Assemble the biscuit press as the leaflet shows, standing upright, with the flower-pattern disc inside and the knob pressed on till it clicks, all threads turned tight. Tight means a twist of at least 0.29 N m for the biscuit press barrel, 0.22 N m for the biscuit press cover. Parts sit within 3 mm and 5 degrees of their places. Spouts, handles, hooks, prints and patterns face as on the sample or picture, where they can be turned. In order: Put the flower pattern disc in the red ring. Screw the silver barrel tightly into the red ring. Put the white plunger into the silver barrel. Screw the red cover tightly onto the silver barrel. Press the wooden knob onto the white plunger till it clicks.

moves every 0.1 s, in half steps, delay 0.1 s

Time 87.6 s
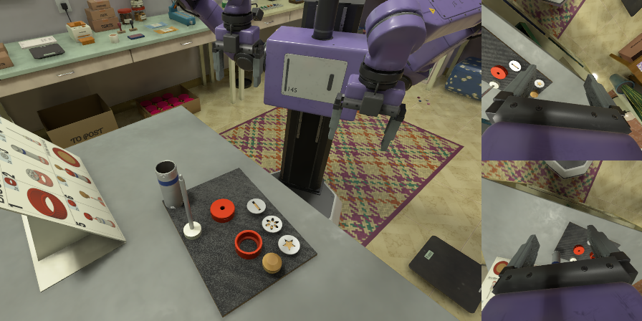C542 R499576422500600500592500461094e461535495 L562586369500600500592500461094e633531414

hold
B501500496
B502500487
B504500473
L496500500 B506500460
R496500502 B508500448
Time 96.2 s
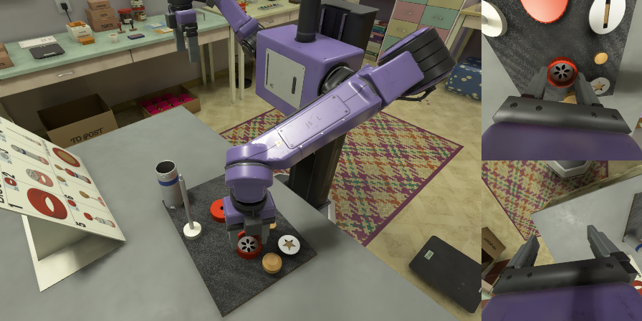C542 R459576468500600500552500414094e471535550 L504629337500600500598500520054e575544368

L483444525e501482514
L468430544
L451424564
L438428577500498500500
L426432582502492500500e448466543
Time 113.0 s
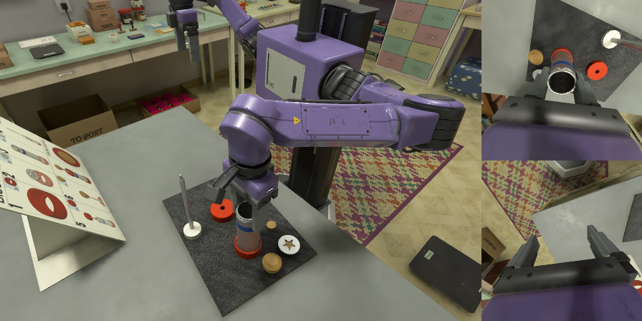C542 R460576469500600500552500414094e471535550 L504609337499600499452501588048e584568356

L500546496502638498500
L500546496502624498500e506536492
L500546496502602498500
L500546496502574498500
L500546496502548498500
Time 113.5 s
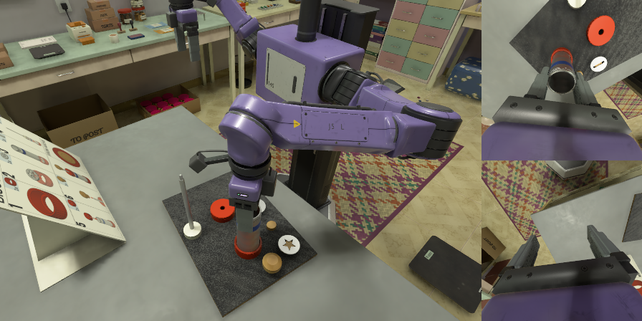C542 R460576469500600500552500414094e471535550 L504609337499600499539501592048e584571355

L500546496502528498500
hold
hold
hold
L500524498
L500504500
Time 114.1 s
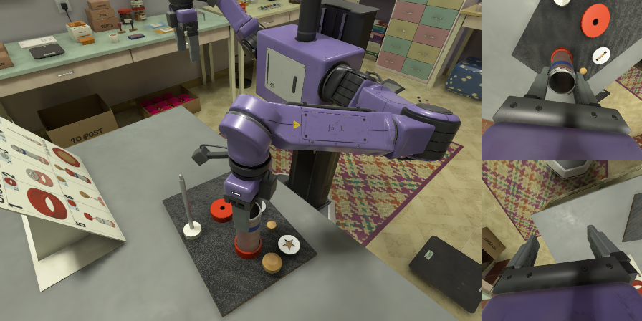C542 R460576469500600500552500414094e471535550 L504609337500600499547501589048e584572355

L500500500
L500500502500500500512
hold
hold
hold
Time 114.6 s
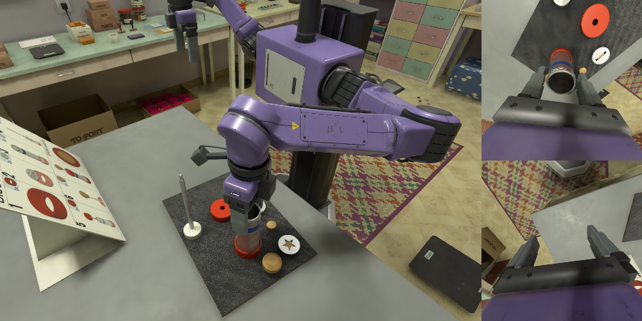C542 R460576469500600500552500414094e471535550 L504609338500600500546500589060e584571355

L500502498500494500500
L500500498500454500500
L500500500500410500500e500492502
L500500500500380500500
L500502500500368500500
